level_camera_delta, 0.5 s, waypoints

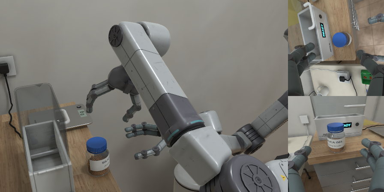R -27 534 761, -96 13 -25, -25 -1 97, 105, tips 0 -62 146, 12 60 146, -12 60 147. L -93 402 720, -45 88 15, 89 43 16, 87, tips 0 52 145, 12 -52 146, -12 -51 146. Camera 613, 0 44 90, 100 0 0

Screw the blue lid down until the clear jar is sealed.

done
